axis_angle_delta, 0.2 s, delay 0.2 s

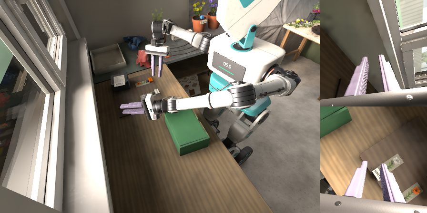R 406 -283 192, 28 19 -94, 57 -82 0, 30. L 682 -162 178, 74 -65 -16, 1 -23 97, 24. Base. Camera 798 466 818, -31 -61 -73, -83 54 -10

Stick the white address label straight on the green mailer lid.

right position: -0.1 -0.1 0.0; rotation: 0.65 -0.58 0.49 0.1
left position: 0.0 0.0 0.0; rotation: -0.17 -0.41 -0.90 0.1
base: 0.4 0.0 -12.3
